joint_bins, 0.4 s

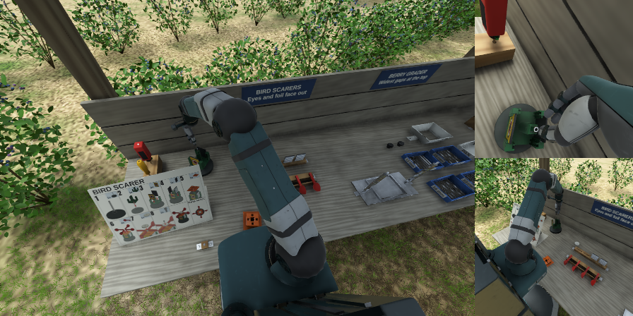R joints -24 47 74 40 1, 637 278 209, -29 -12 -95, 87 38 -31, 14, tips 15 28 124, 21 57 126, 4 57 125. Torso joints 709. Base. Camera 13 160 852, 59 -11 -80, -17 -98 0

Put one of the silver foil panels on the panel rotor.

152 116 143 149 203 39 128 128 128 128 128 128 128 128 128 128 128 128 128
